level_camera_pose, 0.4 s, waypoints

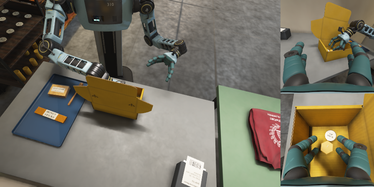R -19 751 433, 61 78 -15, -23 0 -97, 49, tips 19 -32 131, 19 32 131, -19 32 131, -19 -32 131. L 156 645 553, -62 7 -78, -78 -18 60, 112, tips 19 66 131, 19 -66 131, -19 -66 131, -19 66 131. Base. Camera 1603, 7 85 53, 100 -9 0
R495688358561578485477500403049t500500500i500500500m500500500r500500500 L539661388438507422422482560112t500500500i500500500m500500500r500500500 B500500500

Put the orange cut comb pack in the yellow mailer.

R475672362560579486478500402066t500488500i500512500m500513500r500487500
